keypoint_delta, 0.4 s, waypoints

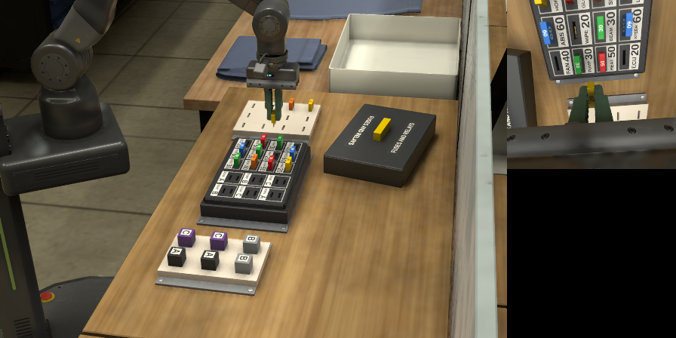R 14 848 1722, 0 100 0, -97 0 22, 8. Base. Camera 963, -2 50 87, 100 4 0

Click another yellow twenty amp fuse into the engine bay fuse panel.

R501520422492501501507501498 B500500500
